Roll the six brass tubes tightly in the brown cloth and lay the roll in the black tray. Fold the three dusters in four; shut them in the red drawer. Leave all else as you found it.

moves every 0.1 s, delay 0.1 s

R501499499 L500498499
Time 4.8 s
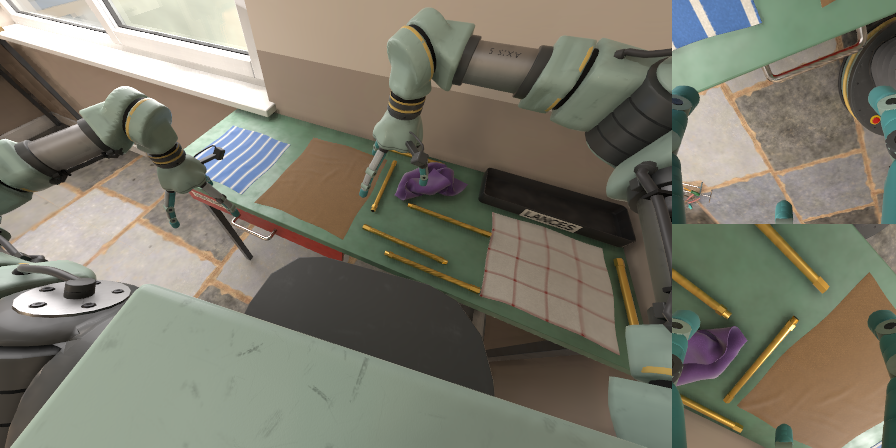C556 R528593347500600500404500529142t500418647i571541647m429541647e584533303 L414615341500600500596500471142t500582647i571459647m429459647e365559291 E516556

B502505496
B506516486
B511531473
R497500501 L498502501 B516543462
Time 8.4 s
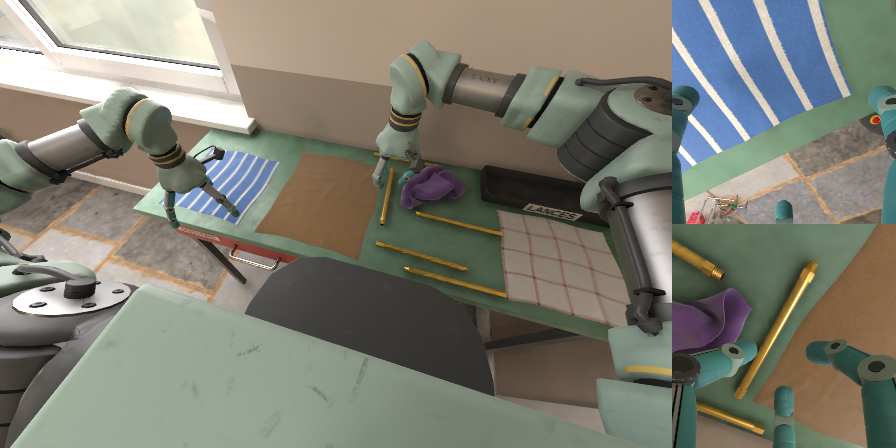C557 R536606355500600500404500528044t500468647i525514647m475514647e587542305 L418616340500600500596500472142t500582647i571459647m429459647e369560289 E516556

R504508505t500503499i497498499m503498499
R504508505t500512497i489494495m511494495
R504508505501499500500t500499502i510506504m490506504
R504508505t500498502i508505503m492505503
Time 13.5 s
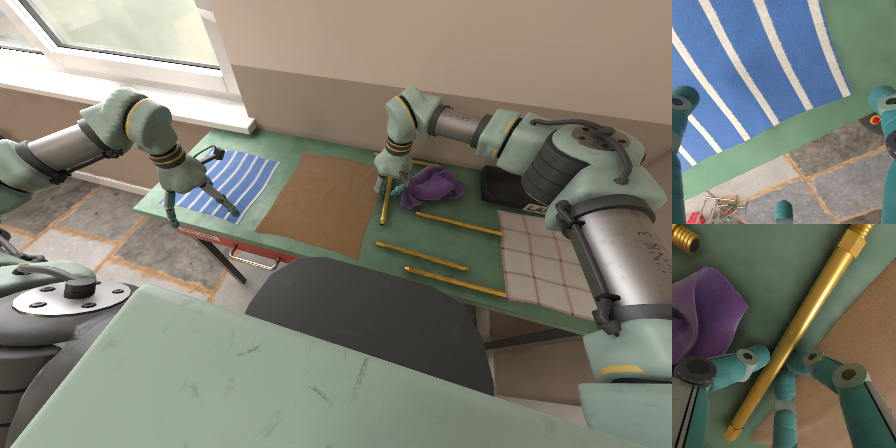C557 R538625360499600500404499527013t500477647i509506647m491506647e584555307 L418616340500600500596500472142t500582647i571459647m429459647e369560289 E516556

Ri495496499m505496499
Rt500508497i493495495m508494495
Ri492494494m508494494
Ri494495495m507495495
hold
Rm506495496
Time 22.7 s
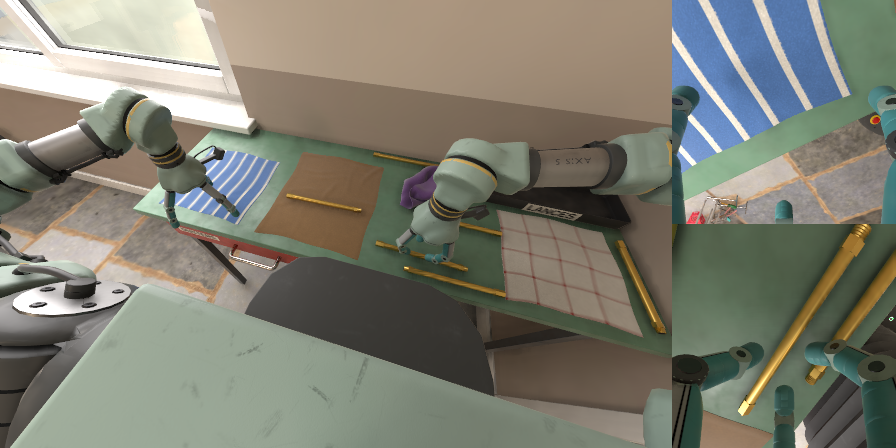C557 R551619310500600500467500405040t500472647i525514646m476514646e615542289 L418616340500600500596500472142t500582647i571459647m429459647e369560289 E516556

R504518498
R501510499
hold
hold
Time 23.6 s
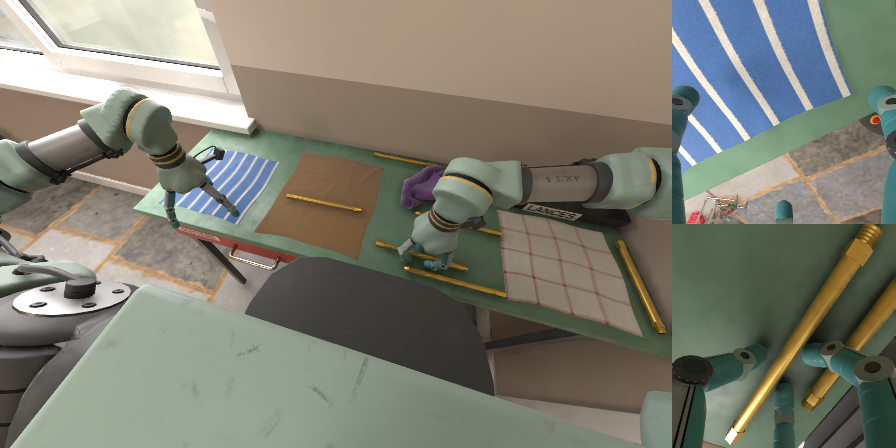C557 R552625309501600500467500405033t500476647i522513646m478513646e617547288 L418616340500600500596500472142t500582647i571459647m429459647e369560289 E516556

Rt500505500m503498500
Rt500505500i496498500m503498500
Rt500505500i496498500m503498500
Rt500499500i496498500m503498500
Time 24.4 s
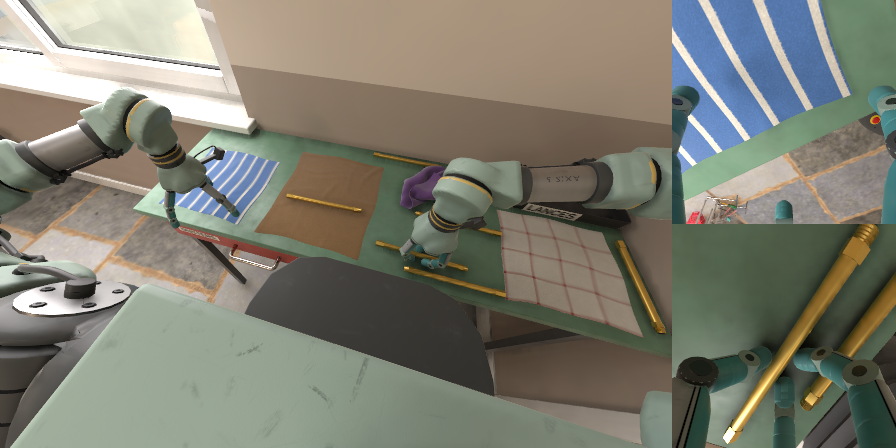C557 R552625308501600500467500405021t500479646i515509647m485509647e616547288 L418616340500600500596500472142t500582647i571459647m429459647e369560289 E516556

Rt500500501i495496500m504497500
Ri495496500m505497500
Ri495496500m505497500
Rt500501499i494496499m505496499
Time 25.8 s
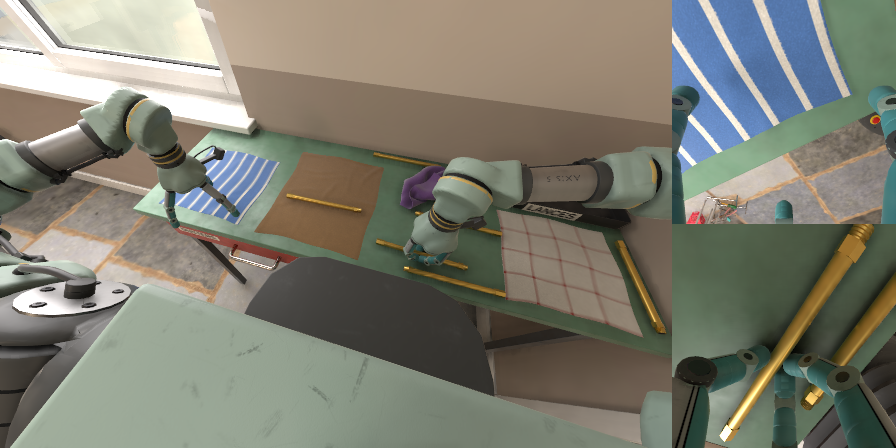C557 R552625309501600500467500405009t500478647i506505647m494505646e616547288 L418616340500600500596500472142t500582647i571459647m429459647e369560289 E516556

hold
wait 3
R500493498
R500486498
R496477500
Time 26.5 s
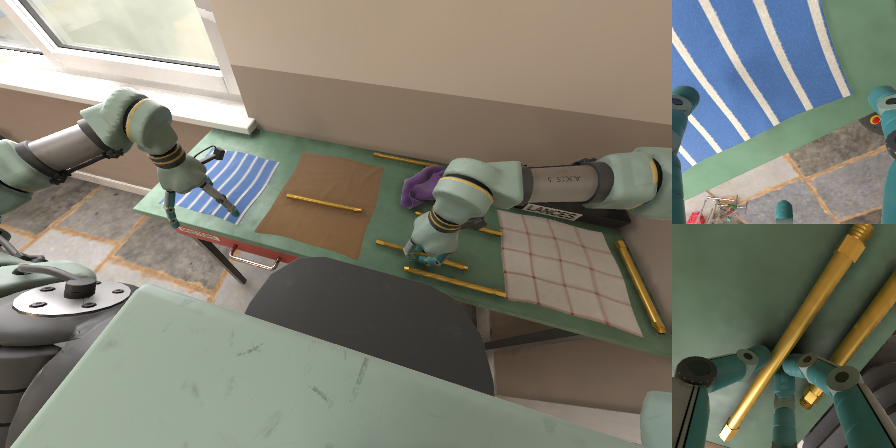C557 R552624308501600500467500406008t500478647i505504647m493504646e616547288 L418616340500600500596500472142t500582647i571459647m429459647e369560289 E516556

R491473503502500500500
R483475508504499499500
R476479512506499498500
R469487516507499498500
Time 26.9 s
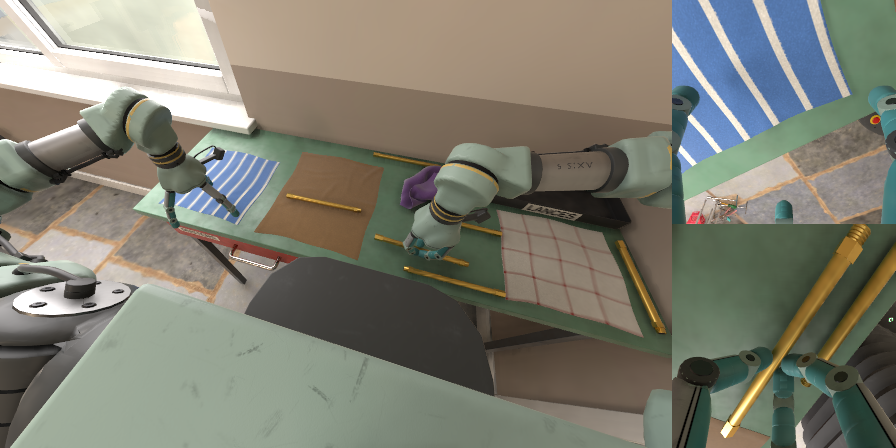C557 R550617309501600501467501406006t500480646i505503647m493503646e615542289 L418616340500600500596500472142t500582647i571459647m429459647e369560289 E516556

R465491519509499498500
R462495520509499497500
R461496521510499497500
R460497520510498497500
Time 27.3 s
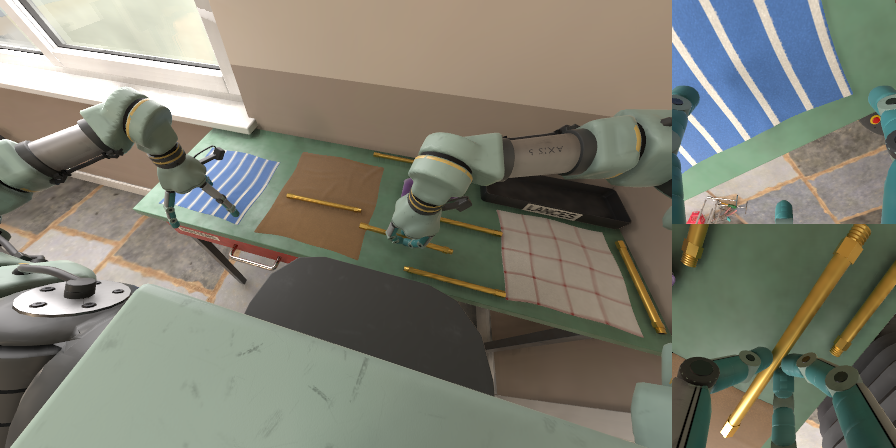C557 R540614315503599510469510406006t500480646i505503647m493503646e605539296 L418616340500600500596500472142t500582647i571459647m429459647e369560289 E516556

R460497521510498498500
R460497520510498497500
R460496521510499497500
R460496520510499497500e453492515
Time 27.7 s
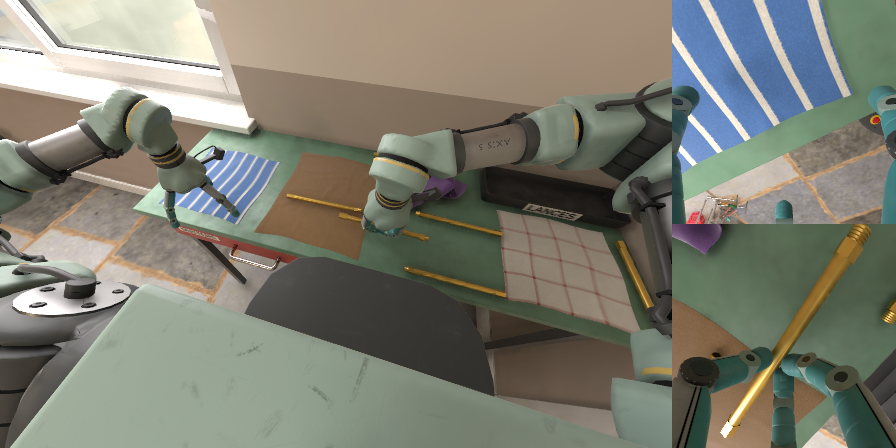C557 R527614322506598520471521407006t500481646i505503647m493503646e591538303 L418616340500600500596500472142t500582647i571459647m429459647e369560289 E516556

R460496521510499498500
R461498521510498498500
R461499521510498497500
R462501520510499497500
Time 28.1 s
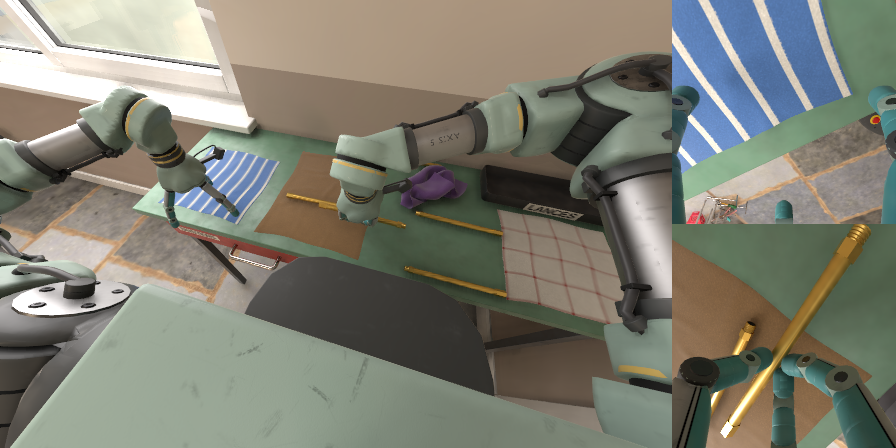C556 R511609330509595530473531409006t500481646i505503647m493503646e573533308 L415613340500600500596500472142t500582647i571459647m429459647e366557290 E516556

R461503520511499497500
R461505520511500497500
R462508520511500497500
R465511520510500498500
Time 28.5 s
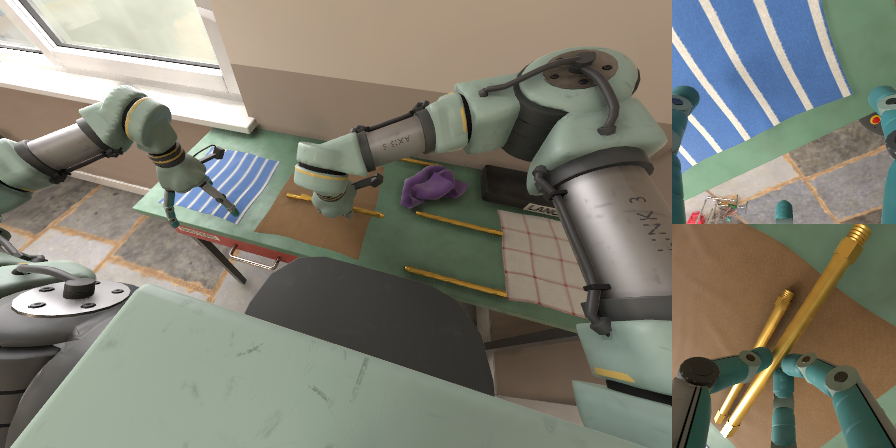C556 R499610337512591540475542413006t500481646i505503647m493504646e558533310 L415612340500600500596500472142t500582647i571459647m429459647e366557290 E516556

R469513518509500498500
R479516514507500499500
R488516510
R496512505
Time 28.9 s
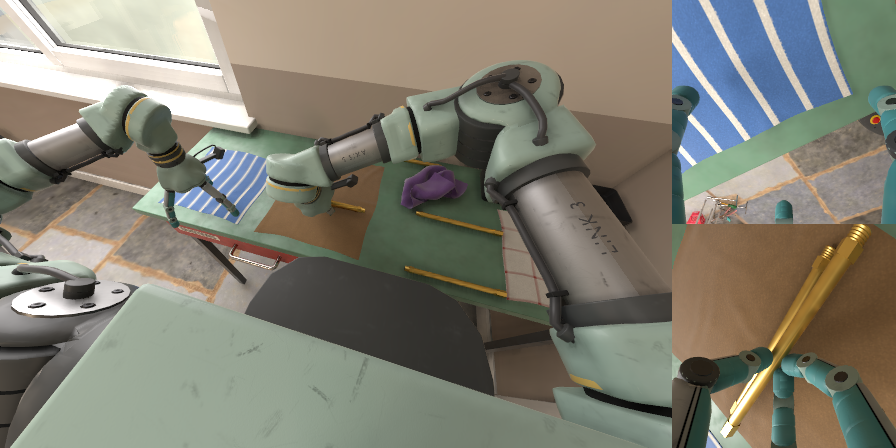C556 R489615343515586549476551417006t500481646i505503647m493504646e545537311 L415612340500600500596500472142t500582647i571459647m429459647e366557290 E516556

hold
hold
hold
hold
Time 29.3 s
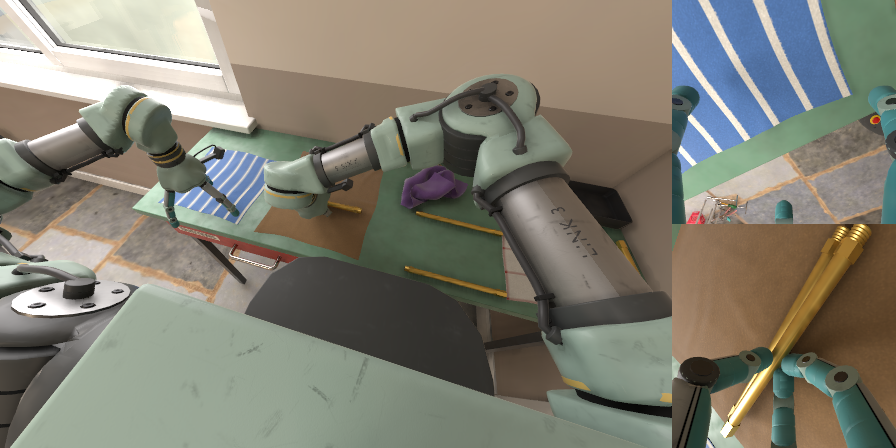C556 R488618345515585550476552418006t500481646i505503647m493504646e544539311 L415612340500600500596500472142t500582647i571459647m429459647e366557290 E516556

R500500498
R500502498
R500504498
R500504498
hold
R501501499
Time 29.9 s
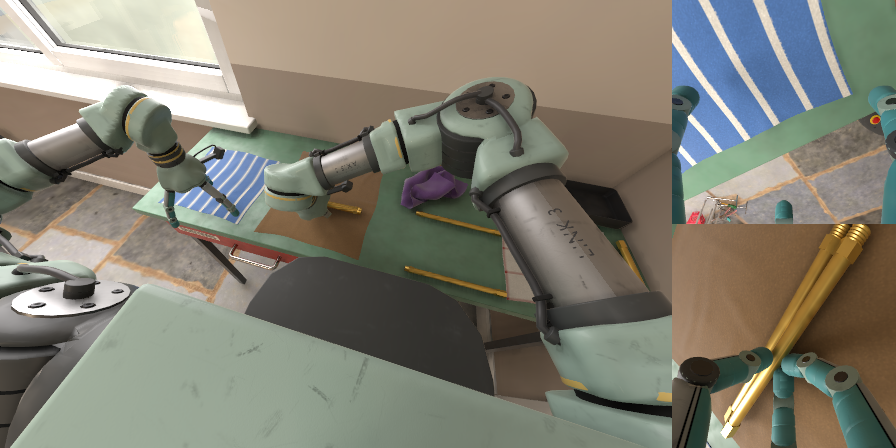C556 R488619345515585550476552418006t500481646i505503647m493504646e543540311 L415612340500600500596500472142t500582647i571459647m429459647e366557290 E516556

hold
R501499499
hold
hold
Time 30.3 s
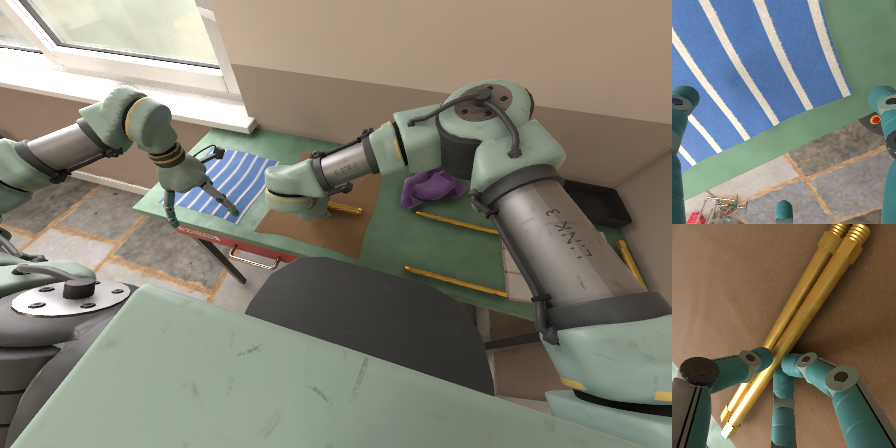C556 R488620345515585550476552418006t500481646i505504647m493504646e543541311 L415612340500600500596500472142t500582647i571459647m429459647e366557290 E516556

hold
Ri494496496m506497496
Rt500503499i501500498m500501498
Rt500501500i509504500m493504500
Rt500500501i511506500m490505500
Ri510505500m491504501
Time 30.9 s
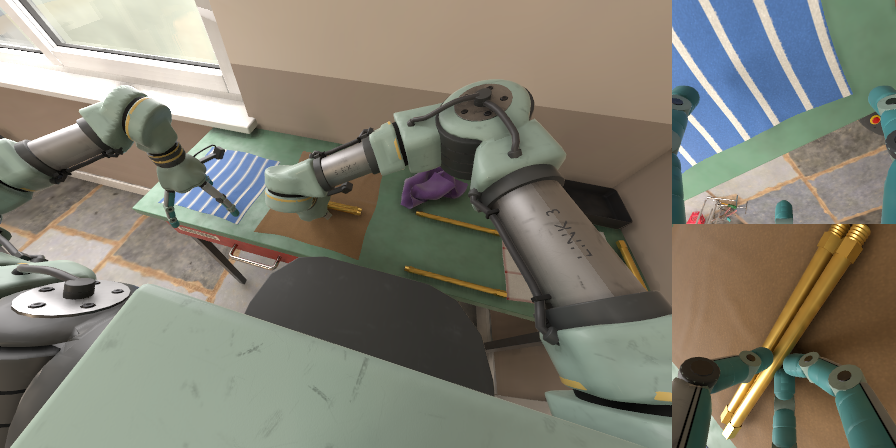C556 R488620345515585550476552418009t500481646i507505646m492505646e543541311 L415612340500600500596500472142t500582647i571459647m429459647e366557290 E516556

Ri507503500
Ri503501501
Rt500500499
hold
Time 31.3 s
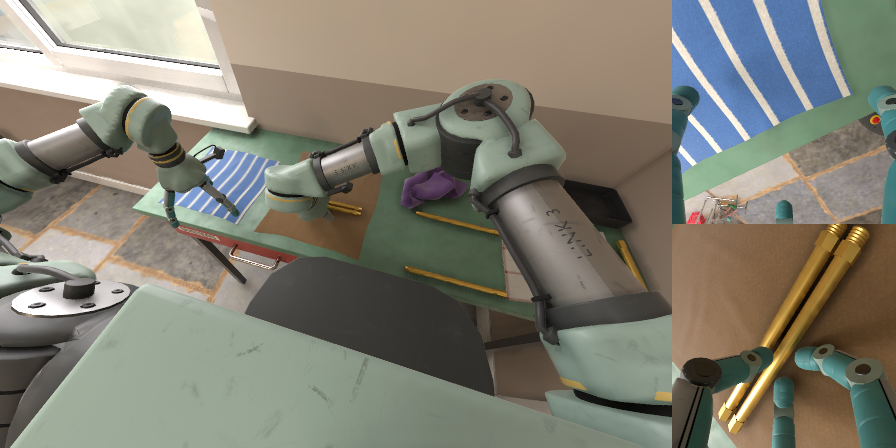C556 R488620345515585550476552418023t500481646i517510647m483509647e543541311 L415612340500600500596500472142t500582647i571459647m429459647e366557290 E516556

Ri499500500
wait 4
R500491498t500491500i507504499m493505500
R501483496m492505500
R506474492499500500500i507504500
R513472488497500501500
R523475484495500501500
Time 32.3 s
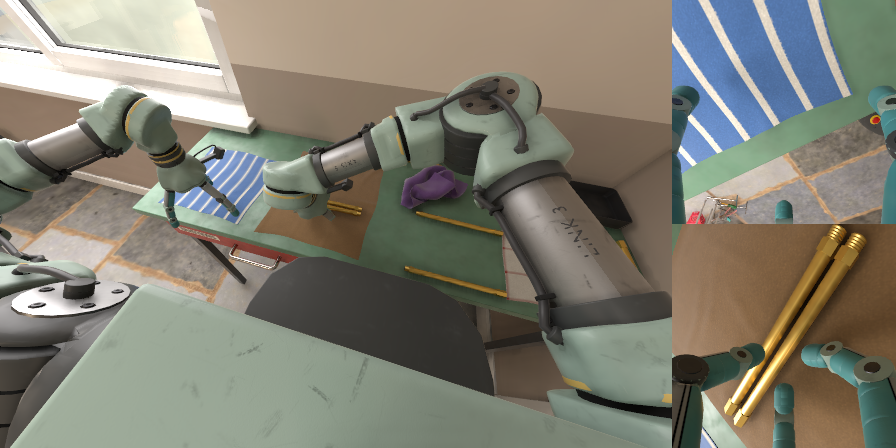C556 R488616344515585550476552418038t500473646i523513646m477514647e544538311 L415612340500600500596500472142t500582647i571459647m429459647e366557290 E516556

R532481481493500502500
R539486478491500503500
R544490477490500503500
R545492476489500503500
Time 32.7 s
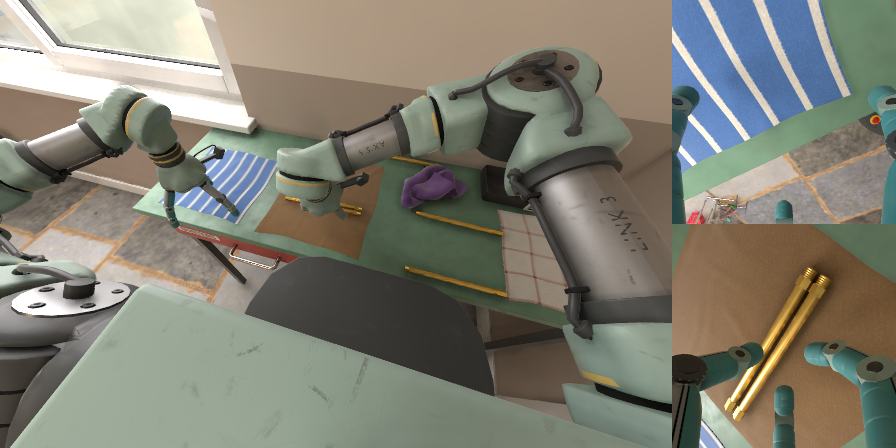C556 R496610339513589545475547415040t500472646i524514647m476514647e554533310 L415612340500600500596500472142t500582647i571459647m429459647e366557290 E516556

R546494476489500503500
R546494475488500503500
R546495475489500503500
R546495475489500503500
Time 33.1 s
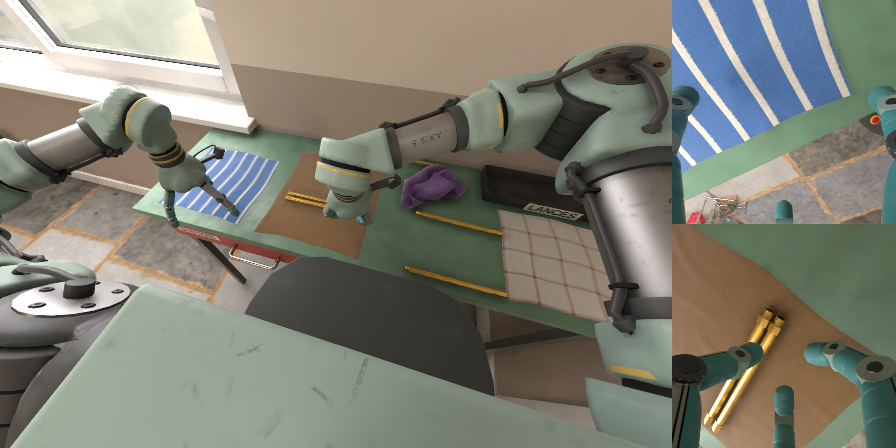C556 R510608331510594534474535410040t500472646i524514647m476514647e571531308 L415612340500600500596500472142t500582647i571459647m429459647e366557290 E516556

R546496475489500503500
R545497474490500503500
R544498472491500502500
R543500470492500502500
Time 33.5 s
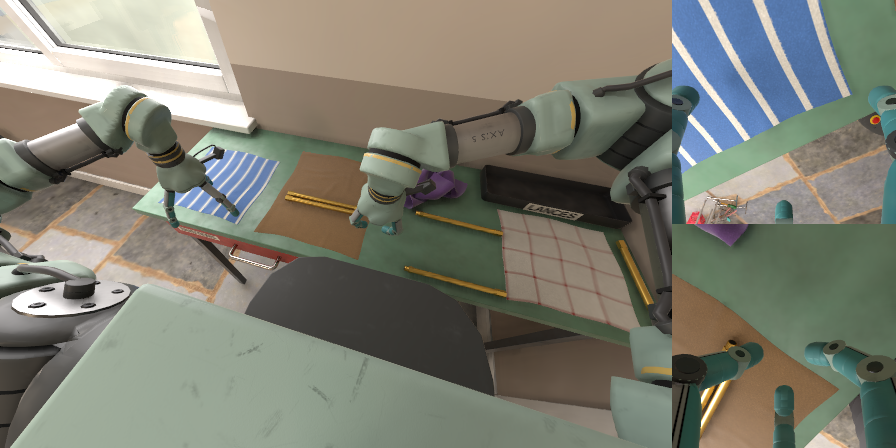C556 R524607323506597523473524407040t500472646i524514647m476514647e588532303 L415612340500600500596500472142t500582647i571459647m429459647e366557290 E516556

R542502469493500502500
R542504468493501502500
R541504468493501501500
R541504468493501501500
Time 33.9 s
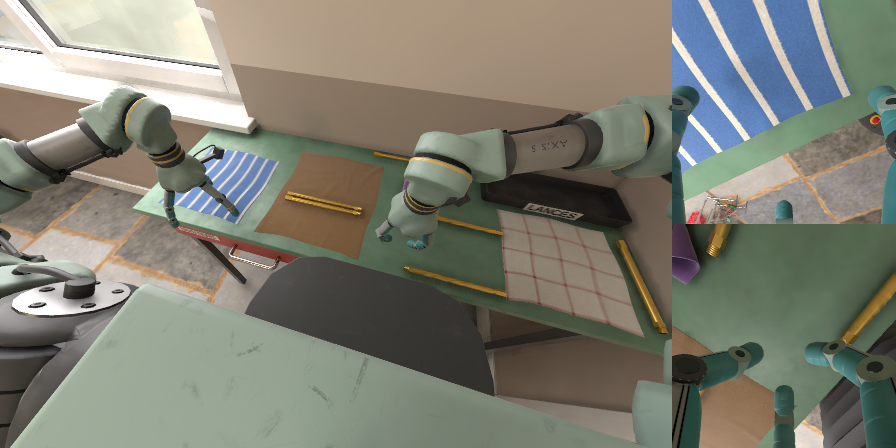C556 R537608314504599515473515405040t500472646i524514647m476514647e602533295 L415612340500600500596500472142t500582647i571459647m429459647e366557290 E516556

R541504468493500501500e539503468
R541504468494500502500e539503464
R541505468494500502500e537502462
R539507469494501502500
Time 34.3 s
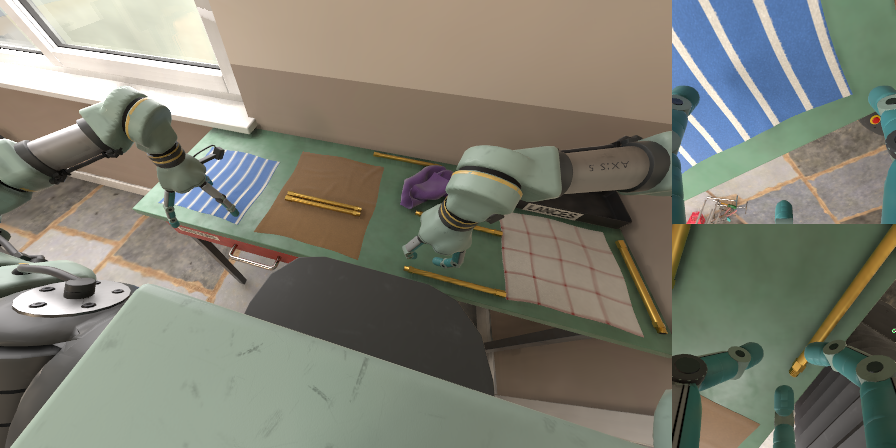C557 R553612304503600508472508404040t500472646i524514647m476514647e618537285 L418615340500600500596500472142t500582647i571459647m429459647e369560289 E516556

R536510471494501502500
R530517476495500501500
R524523481496500501500
R515527488
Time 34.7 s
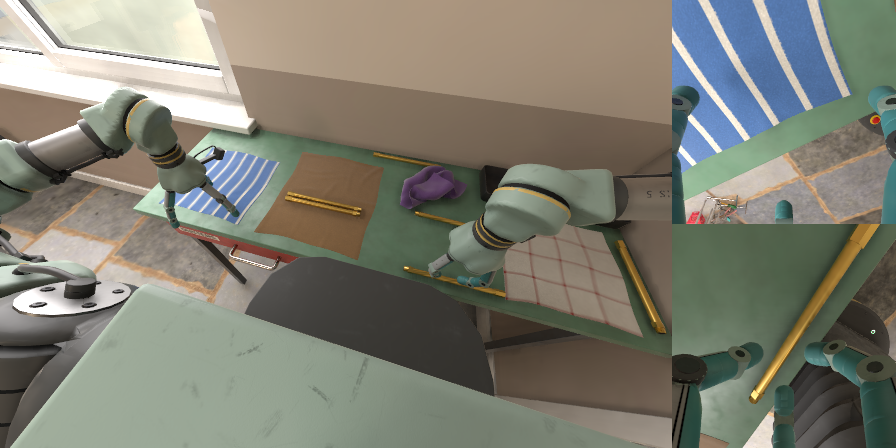C557 R565616295500600502471502404040t500472646i524514647m476514647e629540273 L418616340500600500596500472142t500582647i571459647m429459647e369560289 E516556

R508525493
R503518497
hold
hold
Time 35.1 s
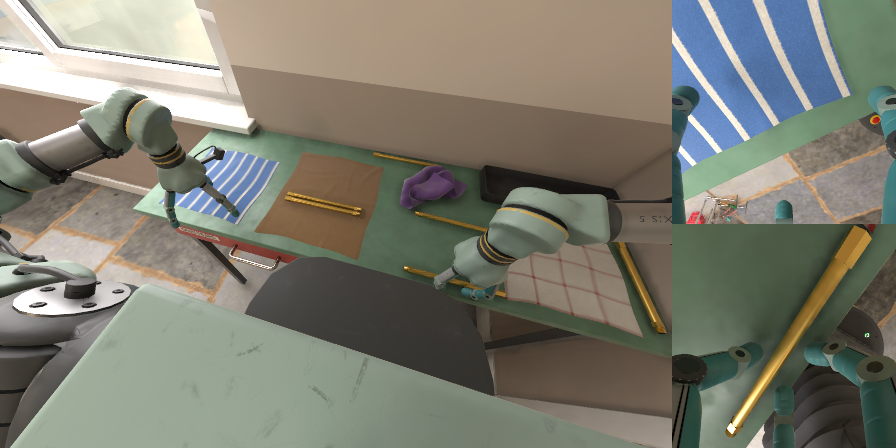C557 R568624292500600499471499404040t500472646i524514647m476514647e632545270 L418616340500600500596500472142t500582647i571459647m429459647e369560289 E516556

hold
Rt500503500i496498500m503498500
Rt500504500i496497500m504497500
Ri496497500
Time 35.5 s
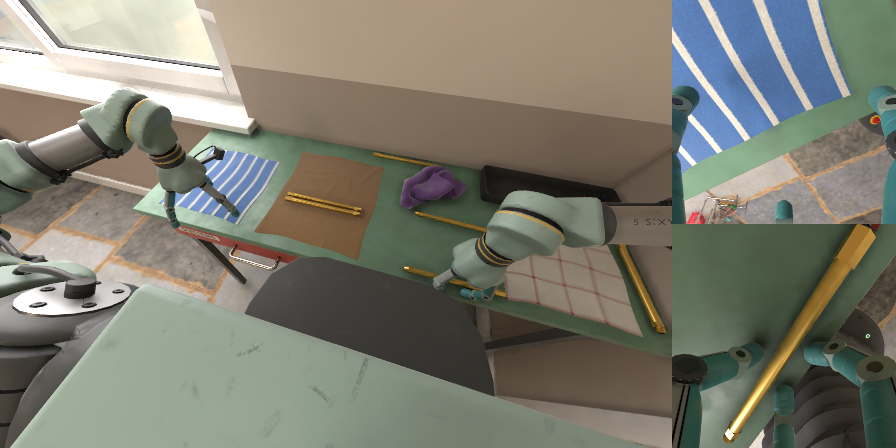C557 R568625292500600499471499404038t500473646i523514647m476514647e632546270 L418616340500600500596500472142t500582647i571459647m429459647e369560289 E516556

Rt500504500i496497500m504498500
Rt500504500i496498500m504498500
Rt500504500i496498500m504498500
Rt500504500i496498500m504498500
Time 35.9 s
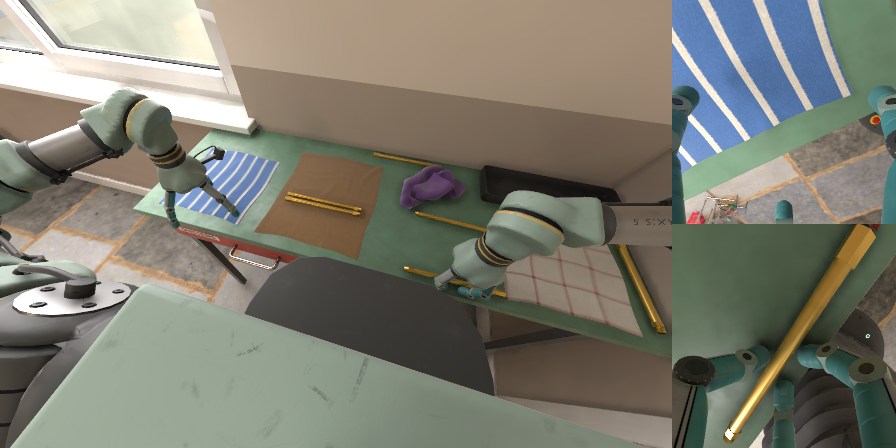C557 R568625292500600499471499404027t500478646i519511647m481511646e632546270 L418616340500600500596500472142t500582647i571459647m429459647e369560289 E516556

Rt500504500i496498500m504498500
Rt500499500i496498500m504498500
Ri495497500m504497500
Ri495497500m504497500
